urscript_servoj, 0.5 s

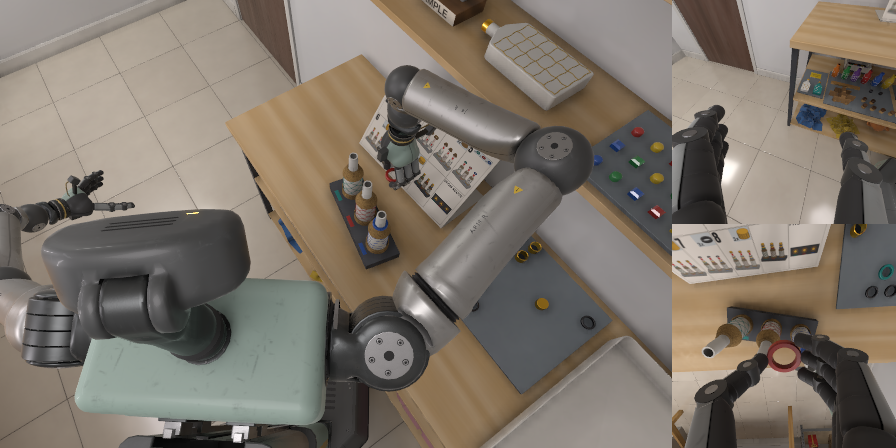R joints 120 45 -122 104 -75 17 -71, 528 -278 308, 1 0 -100, -80 -61 -1, 36, tips 0 -27 145, 23 20 146, 0 27 147, -23 22 146. L joints 19 57 -13 43 -58 28 100, 565 576 92, 69 -46 -56, -58 -81 -6, 126, tips 0 76 145, 23 -74 146, 0 -73 147, -23 -74 147. Torso joints 825. Base. Camera -25 -183 1155, 43 5 -90, 5 -100 -3
servoj([2.0882, 0.7830, -2.1312, 1.8189, -1.3009, 0.2971, -1.2445]) # right
rq_move(181) # right
set_thumb([0.000, -0.027, 0.145]) # right
set_index([0.023, 0.020, 0.146]) # right
set_middle([0.000, 0.027, 0.147]) # right
set_ring([-0.023, 0.022, 0.146]) # right
servoj([0.3270, 0.9992, -0.2247, 0.7462, -1.0170, 0.4859, 1.7468]) # left
rq_move(0) # left
set_thumb([0.000, 0.076, 0.145]) # left
set_index([0.023, -0.074, 0.146]) # left
set_middle([0.000, -0.073, 0.147]) # left
set_ring([-0.023, -0.074, 0.147]) # left
set_torso([0.825])
set_base([0.000, 0.000, 0.0000])

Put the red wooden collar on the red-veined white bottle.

servoj([2.0725, 0.6345, -2.1155, 1.7952, -1.2529, 0.3352, -1.1162]) # right
rq_move(211) # right
set_thumb([0.000, -0.023, 0.144]) # right
set_middle([0.000, 0.019, 0.146]) # right
servoj([0.3202, 0.9995, -0.2169, 0.7542, -1.0159, 0.4813, 1.7494]) # left
set_thumb([0.000, 0.075, 0.145]) # left
set_index([0.023, -0.074, 0.147]) # left
set_base([0.000, 0.000, 0.0002])
